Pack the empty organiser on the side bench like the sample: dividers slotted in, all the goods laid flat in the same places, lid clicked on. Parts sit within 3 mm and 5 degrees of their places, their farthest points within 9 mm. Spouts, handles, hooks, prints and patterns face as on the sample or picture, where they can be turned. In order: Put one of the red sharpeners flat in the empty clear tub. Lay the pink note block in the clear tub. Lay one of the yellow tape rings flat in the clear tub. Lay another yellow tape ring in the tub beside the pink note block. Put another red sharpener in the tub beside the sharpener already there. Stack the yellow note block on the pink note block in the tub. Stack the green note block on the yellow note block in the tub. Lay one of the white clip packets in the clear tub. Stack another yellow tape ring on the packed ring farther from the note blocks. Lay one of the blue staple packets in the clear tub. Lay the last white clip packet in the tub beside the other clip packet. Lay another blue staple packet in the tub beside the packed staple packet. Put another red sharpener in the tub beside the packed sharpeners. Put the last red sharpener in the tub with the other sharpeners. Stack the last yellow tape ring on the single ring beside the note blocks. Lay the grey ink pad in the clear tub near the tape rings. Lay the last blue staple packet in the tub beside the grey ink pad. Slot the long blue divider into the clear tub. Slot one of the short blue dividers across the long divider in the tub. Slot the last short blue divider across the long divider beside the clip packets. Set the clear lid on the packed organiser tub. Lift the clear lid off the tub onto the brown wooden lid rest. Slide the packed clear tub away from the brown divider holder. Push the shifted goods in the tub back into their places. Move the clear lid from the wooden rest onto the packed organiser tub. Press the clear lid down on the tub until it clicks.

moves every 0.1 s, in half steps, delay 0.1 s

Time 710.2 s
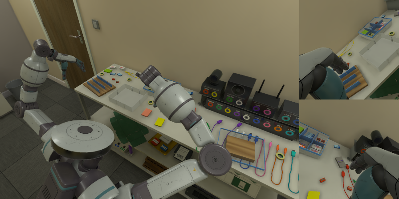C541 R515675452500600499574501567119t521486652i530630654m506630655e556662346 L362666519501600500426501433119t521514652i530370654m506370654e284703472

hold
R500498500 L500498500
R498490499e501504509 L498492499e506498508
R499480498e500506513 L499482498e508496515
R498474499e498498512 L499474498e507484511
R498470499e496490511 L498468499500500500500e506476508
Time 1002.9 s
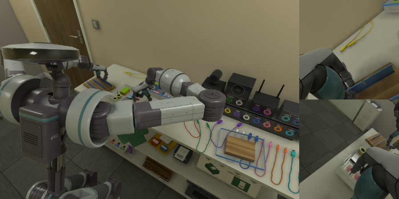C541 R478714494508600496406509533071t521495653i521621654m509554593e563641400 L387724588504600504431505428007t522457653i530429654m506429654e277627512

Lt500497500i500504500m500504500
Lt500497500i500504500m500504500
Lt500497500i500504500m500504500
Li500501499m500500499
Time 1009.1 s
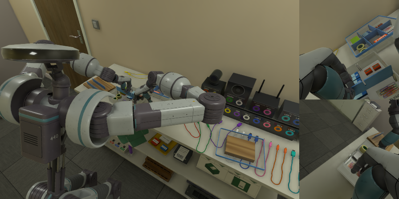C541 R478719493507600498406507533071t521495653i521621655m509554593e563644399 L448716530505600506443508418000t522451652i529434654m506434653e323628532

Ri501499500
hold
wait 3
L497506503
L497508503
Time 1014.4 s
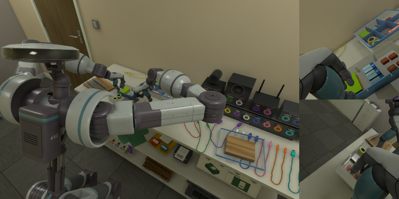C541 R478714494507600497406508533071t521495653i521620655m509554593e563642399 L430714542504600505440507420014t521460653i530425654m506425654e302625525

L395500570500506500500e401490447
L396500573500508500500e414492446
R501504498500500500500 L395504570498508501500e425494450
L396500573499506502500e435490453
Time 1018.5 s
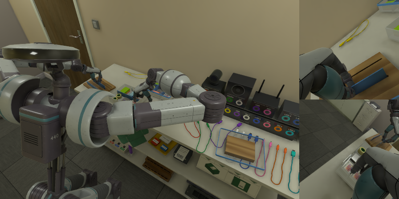C541 R478714494507600497406508533071t521495653i521620655m509554593e563642399 L377723577503600504431505428000t521450653i529433654m505432654e265628503

L509450492500506500500
L519444487499514502500
L537452476499526502500
L555464465500536500500
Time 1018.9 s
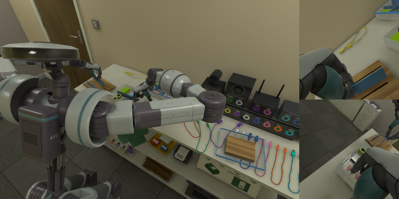C541 R478714494507600497406508533071t521495653i521620655m509554593e563642399 L380712575503600504426505433000t521450653i529432654m505432654e264625502

Re499500502 L572482451498548499500e534484527
L584494444498556499500e545488537
L590500440498560499500e554500544
L592502440498562499500e561512548
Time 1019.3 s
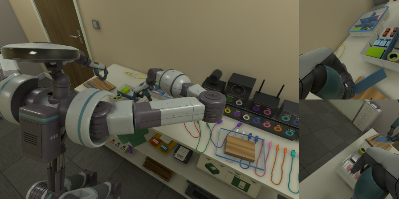C541 R478714494507600497406508533071t521495653i521620655m509554593e563642399 L396708565504600503407505464000t521450653i529432654m505432654e270622507

L592502438498562499500e567520548
L592500438498562499500e573524550
L592498440498560499500e581524550
L589512435498560501500e589534550
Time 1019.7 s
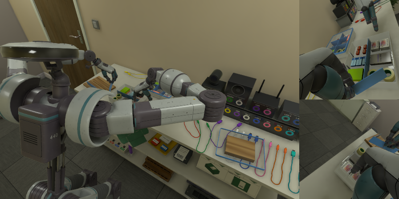C541 R478714494507600497406508533071t521495653i521620655m509554593e563641399 L415708552504600501400504509000t521450653i529432654m505432654e285624517

L593498443499560498500e595526546
L589504444498556499500e600526543
L571514453498540499500e584522532
L550522465498524499500
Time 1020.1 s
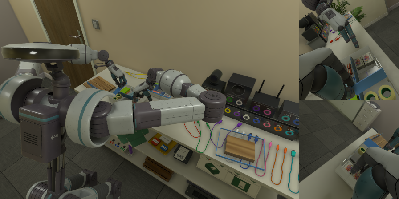C541 R478714494507600497406508533071t521495653i521620655m509554593e563642399 L435710539504600499413504549000t521449653i529432654m505432654e305630527

L526512485500510500500
L505508491
L498498499
L498500499501500498500
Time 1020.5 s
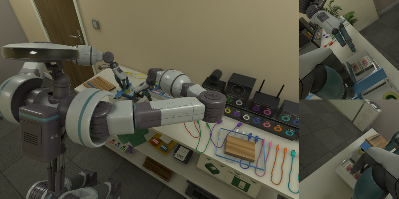C541 R478714494507600497406508533071t521495653i521620655m509554593e563641399 L439712536503600498417504555000t521450653i529432654m505432654e313632530

hold
hold
R500508500 L499502502500502500500
R500516500499500498500 L499504504
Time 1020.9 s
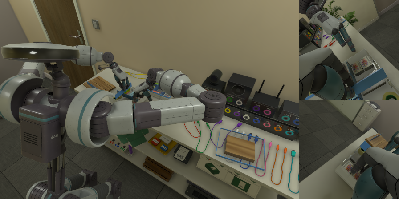C541 R478714494507600497406508533071t521495653i521620655m509554593e563641399 L439712536504600498417504555000t521450653i529432654m505432654e312633529

R500520500 L499502502499502498500t502481493m501507496
R499518502 L499500502
R500516500 L498500501500500500500
R502512499 L500500500
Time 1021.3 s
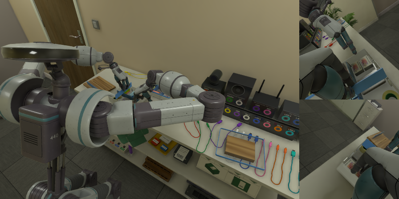C541 R478718494508600497406509533071t521495653i521620655m509554593e563643400 L439713536505600498418505556000t521450653i529432654m506432654e312634529

R502510499
R502510499
R502510501i500499500
hold
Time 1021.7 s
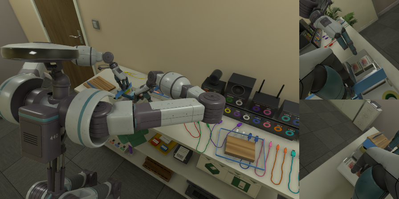C541 R479719494507600497406507533072t521495653i521621655m509554593e563644399 L439712536505600498417505556000t521450653i529432654m506432654e312634529

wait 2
Ri501499500
L500504500
L500506500
L499510502
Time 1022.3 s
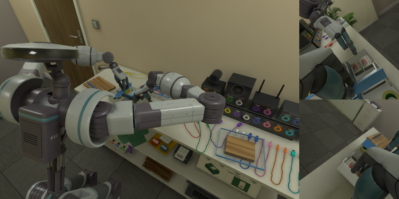C541 R478719494507600498406507533072t521495653i521621654m509554593e563644399 L439713536505600498417505556000t521450653i529432654m506432654e312634529

L501512502
L502514501
L500514500
L499514502
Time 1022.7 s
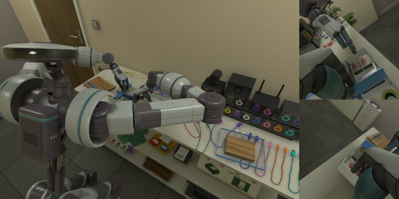C541 R478719494507600498406507533072t521495653i521621654m509554593e563644399 L439715536505600498417505556000t521450653i529433654m506432654e312635530

L499512502
Ri500498501
hold
hold
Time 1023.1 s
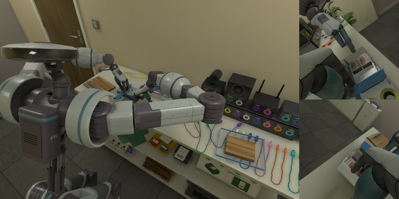C541 R478719494507600498406507533072t521495653i521621654m509554593e563644399 L439716536505600498417505556000t521450653i529433654m506432654e312636530

Ri501498500
hold
hold
L501506502
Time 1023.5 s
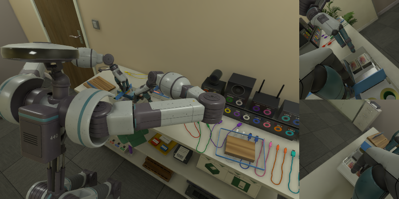C541 R478719494507600498406507533071t521495653i521621654m509554593e563644399 L439716536505600498417505556000t521450653i529433654m506432654e312636529

Le504496501
L502508501
L501510502
L501514502
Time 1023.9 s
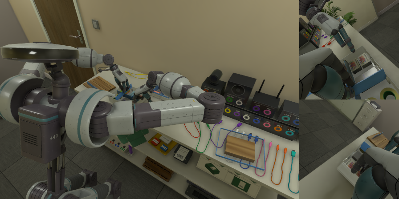C541 R478719494507600498406507533072t521495653i521621654m509554593e563644399 L439717536505600498418505556000t521450653i529433654m506432653e313636530

Ri500498501 L501516502
L501516502
L501514502
Ri501498501 L501512502
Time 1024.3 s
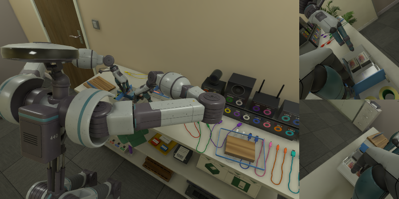C541 R478719494507600498406507533071t521495653i521621655m509554593e563644399 L439719536505600498418505556000t521450653i529433654m506432653e313637530

L501510502
hold
Lt501481493i500513495m500506498
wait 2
L502504501
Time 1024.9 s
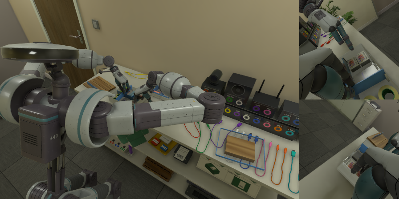C541 R478719494507600498406507533071t521495653i521621655m509554593e563644399 L439720536505600498418505556000t521450653i530433654m505432654e313638530

L502502501t501486495i500510496m501505498
Lt500495499i500503499m500502500
Lt500501500i500499500m500499500
hold
Li500499500m500499500
Ri501498500 Lt500500499i500499500m500499500
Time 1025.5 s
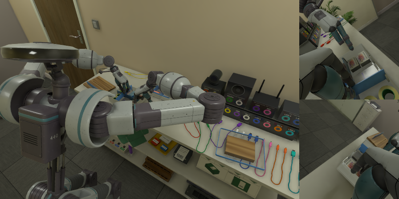C541 R478719494507600498406507533071t521495653i521621655m509554593e563644399 L439720536505600498417505556000t521452653i530431654m505431654e313638530

Lt500502500i500497500m500497500
Lt500508500i500493500m500493500
Lt500509500i500494500m500494500
Lt500506500i500497500m500497500
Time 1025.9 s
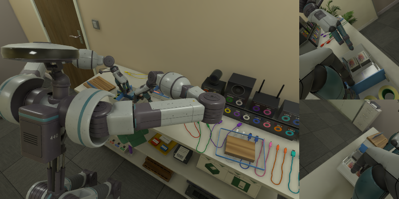C541 R478719494507600498406507533071t521495653i522621654m509554593e563644399 L439720536504600498417505556009t521456653i530426654m505426654e313638530

Lt500502500
hold
Lt500499500
Ri500498501
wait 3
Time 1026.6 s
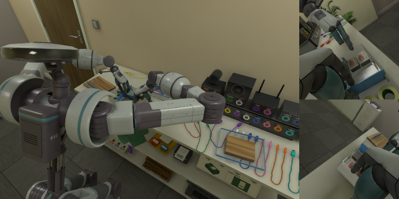C541 R478719494507600498406507533071t521495653i521621655m509554593e563644399 L439720536504600498417505556014t521459653i530425654m505425654e313638530

L499496502t500502500i500498500m500498500
L499492502t500506500i500494500m500494500
L500484500t500509500i500491500m500491500
L500478500500498500500t500511500i500489500m500489500e498482499
L499474502500492500500t500511500i500490500m500490500
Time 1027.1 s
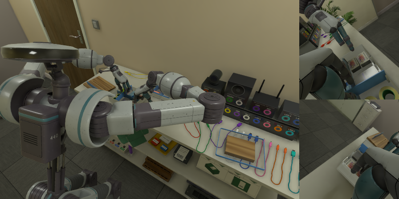C541 R478719494507600498406507533071t521495653i521621655m509554593e563644399 L439718536505600498417505556024t521464653i530420654m505420654e313637530

L499474502500482500500
L498486499501460502500
L500496500501442502500e472442489
L501500498499440502500
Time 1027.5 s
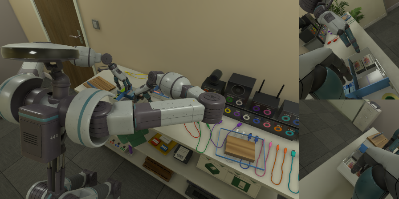C541 R478719494506600498406507533071t521495653i521621655m509554593e563644399 L439714536504600499410504542044t521474653i530410654m505410654e309631528

L500502500499450502500e494432492
Ri501498500e498494508 L502500501502456501500
L500502500501458502500e510448495
L500500500499458502500e492492498
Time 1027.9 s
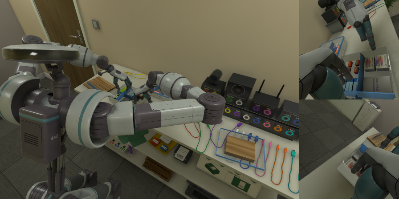C541 R478719494506600498406507533071t521495653i521621655m509554593e563644399 L439714536503600500400503504045t521475653i530410654m505410654e308616527

Re498498508 L498508499499456502500e481536500
L501500502502454501500e479558500
L499502502502450501500e475580501
L501498502499440502500e489586503
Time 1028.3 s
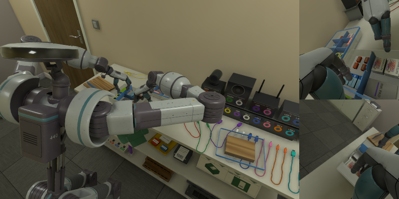C541 R478719494507600498406507533071t521495653i521620654m509554593e563643399 L439714536501600501404501473045t521475653i530410654m505410654e306620526

L499504502499430502500
L503496505501424502500
Ri500499501 L499504502499426502500e550524515
L501506502499440502500
